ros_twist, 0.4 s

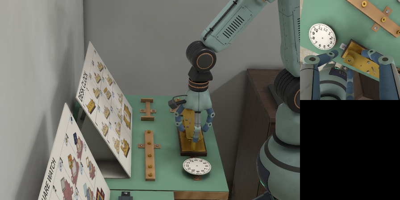R 281 53 884, 0 1 -100, 1 -100 -1, 66, tips 0 -42 147, 35 20 147, -35 20 147. Base. Camera 470 1387 1687, -3 -89 -46, -100 2 4

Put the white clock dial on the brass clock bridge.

twist: {linear: {x: -0.002, y: 0.014, z: 0.062}, angular: {x: 0.00, y: 0.00, z: 0.76}}
gripper: {position: 0.067}
thumb: {thumb_x: 0.000, thumb_y: 0.000, thumb_z: 0.000}
index: {index_x: 0.000, index_y: 0.000, index_z: 0.000}
middle: {middle_x: 0.000, middle_y: 0.000, middle_z: 0.000}
cmd_vel: {linear: {x: 0.000, y: 0.000}, angular: {z: 0.000}}
